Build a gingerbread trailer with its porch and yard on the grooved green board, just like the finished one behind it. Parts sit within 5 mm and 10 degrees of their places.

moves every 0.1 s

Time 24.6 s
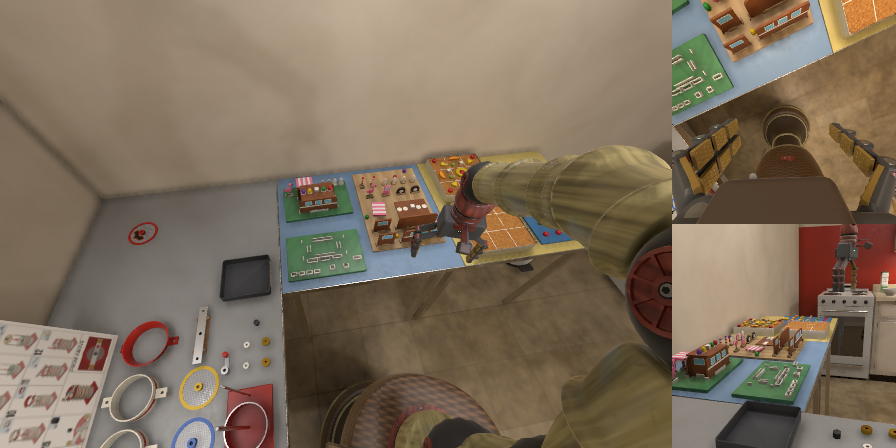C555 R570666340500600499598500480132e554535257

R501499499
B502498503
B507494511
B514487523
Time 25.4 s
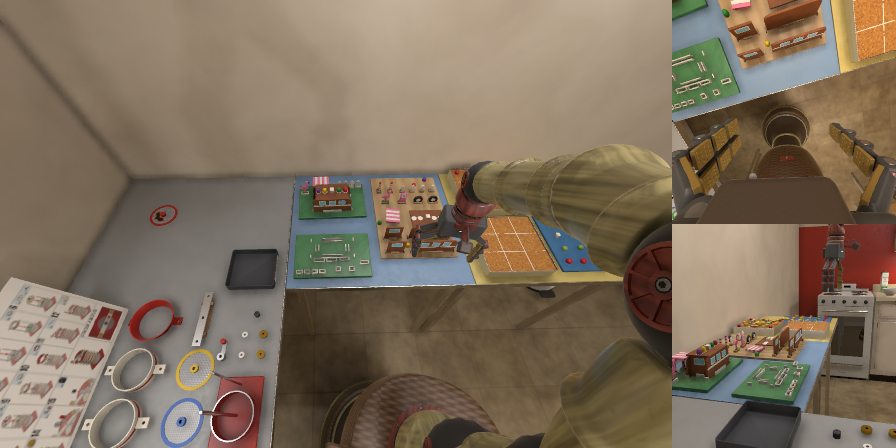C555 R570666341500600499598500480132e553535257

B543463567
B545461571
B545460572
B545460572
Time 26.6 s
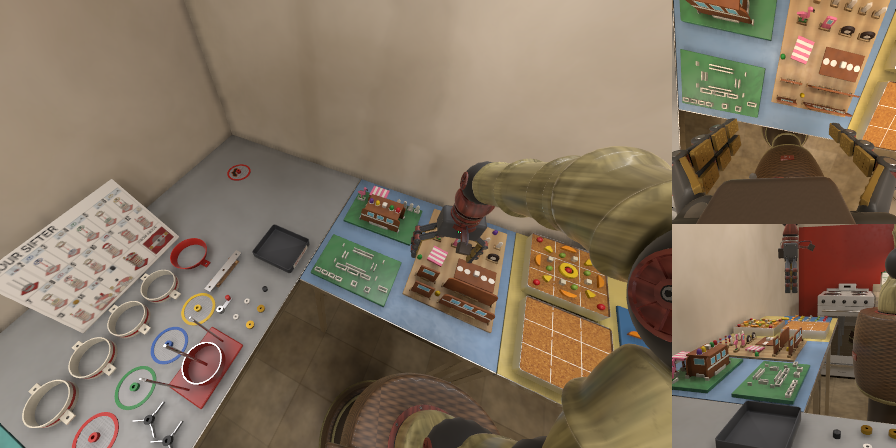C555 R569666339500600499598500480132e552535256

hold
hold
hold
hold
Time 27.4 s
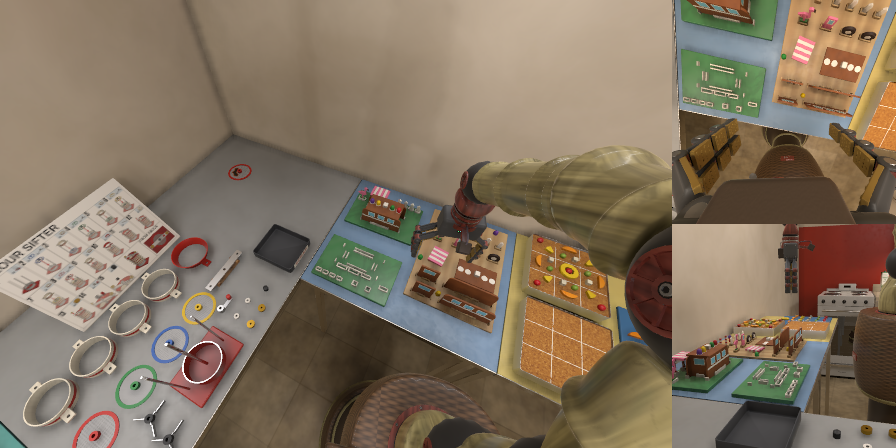C555 R570666340500600499598500480132e554535257

R505493501500498500460
R512488505500495500460
R525490512500490500460
R537497517500485500500
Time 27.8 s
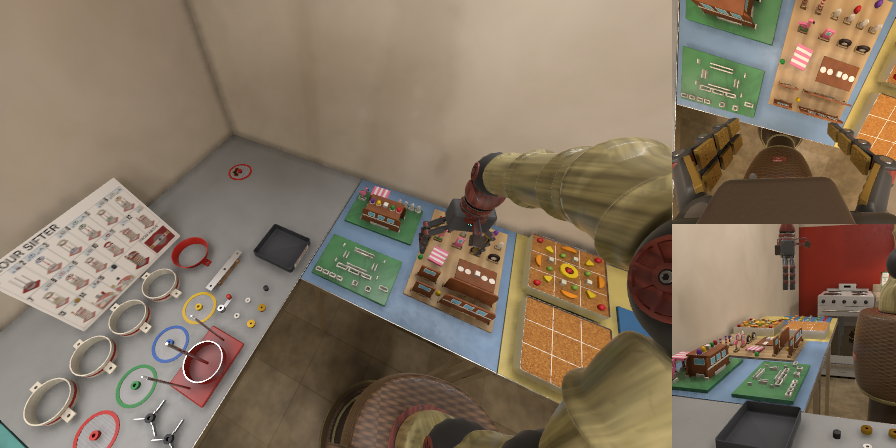C555 R574663343500600499599500487129e555535259

R544505521500482500460
R546509522501481500460
R546513522501481499460
R546515521501481499460
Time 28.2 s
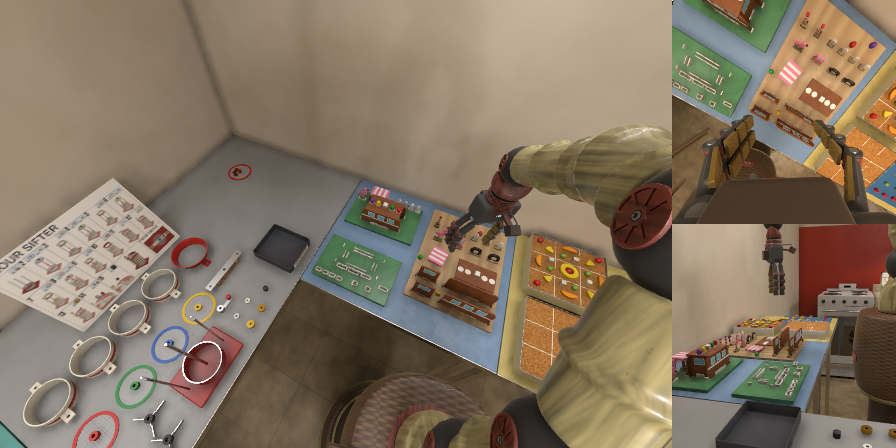C555 R594668353499600499599501517090e562539270

R545517521501481499460
R545518522501481499460
R546520522501481498460
R546522522501480499460
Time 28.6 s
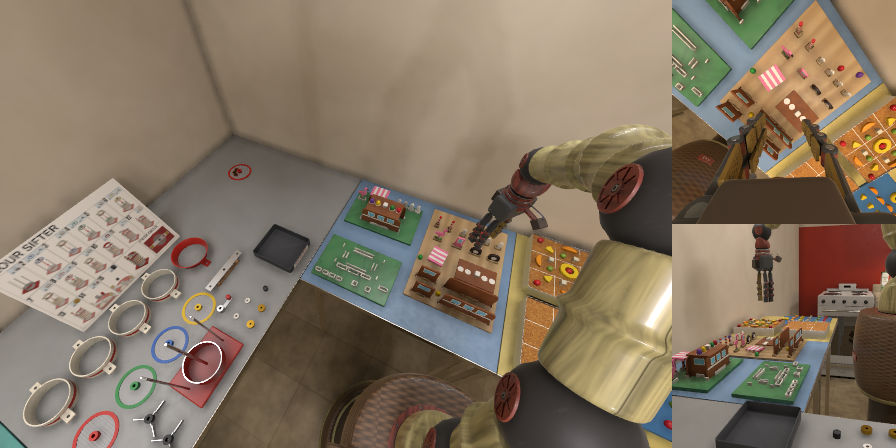C555 R613676362499600499590501543054e573547283

R545523522501480499462
R545523523501481499500
R545524523501481499500
R544526522501481499500
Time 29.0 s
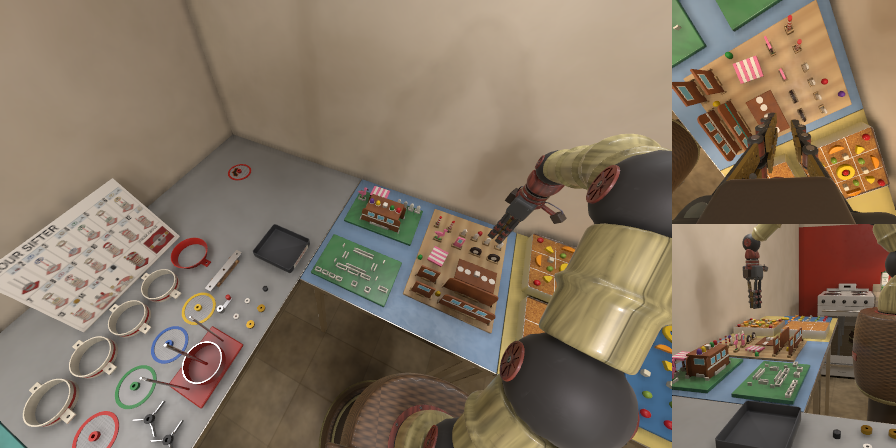C555 R629685371499600499577502564022e585559295

R543528522501481499500
R542529522501481498500
R541531521501482498500
R537534519501483499500
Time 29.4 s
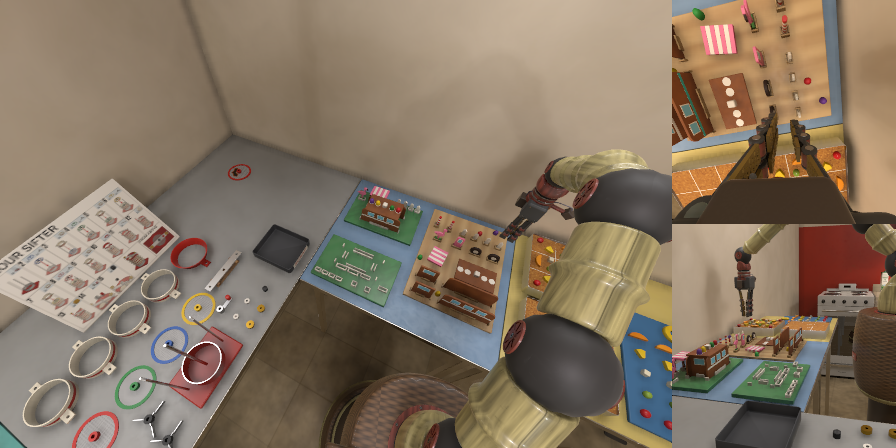C555 R649700381499600499555502584020e597575305

R529533515501487499500
R520530511502491499500
R509522505501495499500
R501514501501498499500
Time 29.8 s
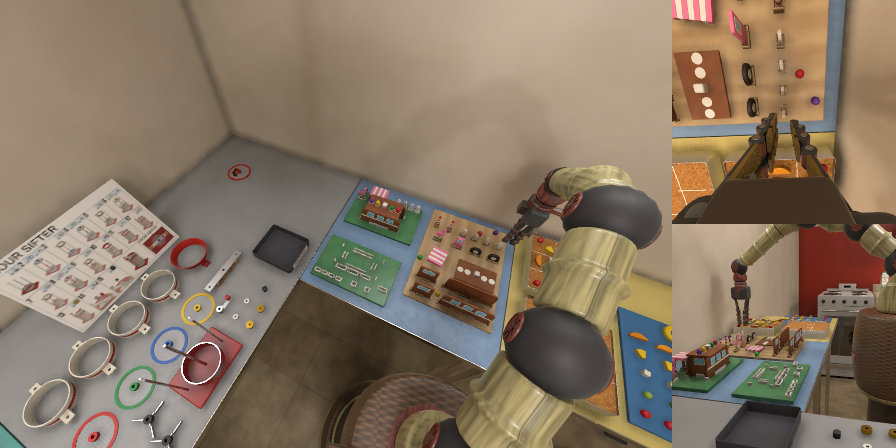C555 R656712385499600499545502589020e603588310

R498505500
hold
hold
hold
hold
